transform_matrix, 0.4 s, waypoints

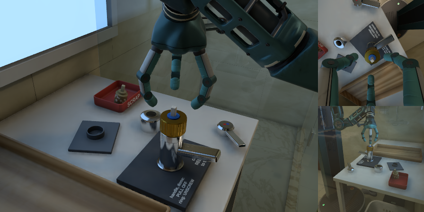R 342 116 180, 0 0 -100, -74 67 0, 72, tips 0 -44 153, 38 22 152, -38 22 153. Base. Camera -2 442 434, 66 -55 -51, -63 -78 4
matrix: -0.675 -0.738 0.004 0.342 -0.738 0.675 0.004 0.116 -0.005 0.000 -1.000 0.180; gripper: 0.072; thumb: 0.000 -0.044 0.153; index: 0.038 0.022 0.152; middle: -0.038 0.022 0.153
base: 0.000 0.000 0.000

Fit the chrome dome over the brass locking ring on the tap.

matrix: -0.513 -0.858 0.001 0.407 -0.858 0.513 0.004 0.089 -0.004 0.002 -1.000 0.176
